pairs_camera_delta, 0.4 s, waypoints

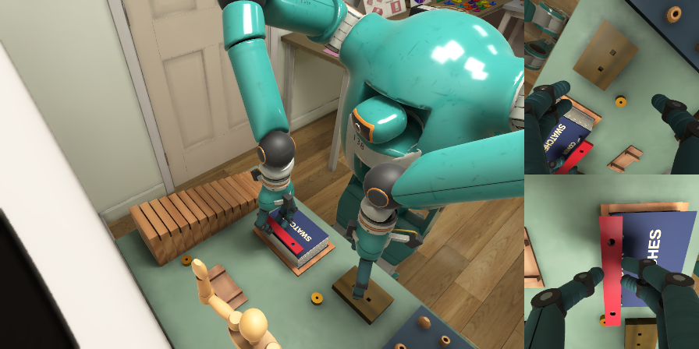R 32 123 780, 2 73 68, 77 -45 46, 18, tips 0 -17 146, 12 18 146, -12 17 147. L 196 188 647, 2 73 68, -28 66 -70, 92, tips 0 55 145, 12 -54 147, -12 -54 146. Base. Camera 1472, -1 -73 -68

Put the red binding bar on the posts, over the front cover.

R: position x=+8 y=+0 z=+11 rotation rx=-0.5 ry=-0.3 rz=-0.5 grip=-15 thumb thumb_x=+0 thumb_y=+7 thumb_z=-3 index index_x=+0 index_y=-4 index_z=-1 middle middle_x=+0 middle_y=-6 middle_z=-2 | L: position x=+0 y=+0 z=+0 grip=-24 thumb thumb_x=+0 thumb_y=-9 thumb_z=+0 index index_x=+0 index_y=+18 index_z=+0 middle middle_x=+0 middle_y=+19 middle_z=+0
